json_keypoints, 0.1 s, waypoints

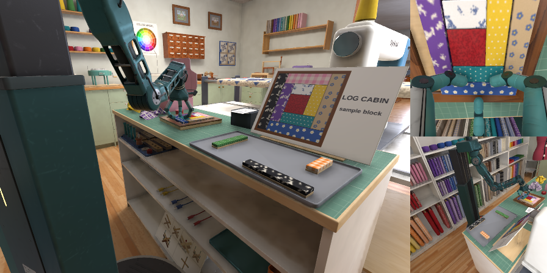R 551 72 32, 0 1 -100, -89 -46 -1, 45, tips 0 -31 136, 27 15 136, -27 15 136. Base. Camera -315 -451 261, 87 39 -31, 41 -91 -1
{"arm": {"points": [550.3, 70.7, 152.5, 579.8, 87.4, 32.8, 521.8, 57.4, 32.1], "thumb": [0.0, -31.1, 136.5], "index": [26.6, 15.4, 136.1], "middle": [-26.8, 15.5, 136.0]}, "base": [0.0, 0.0, 0.000]}

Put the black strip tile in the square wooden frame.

{"arm": {"points": [548.6, 70.1, 161.4, 579.4, 86.8, 41.7, 519.1, 54.9, 41.1], "thumb": [0.0, -32.1, 136.5], "index": [28.2, 16.2, 136.2], "middle": [-27.5, 16.3, 135.8]}, "base": [0.4, 0.0, 0.000]}
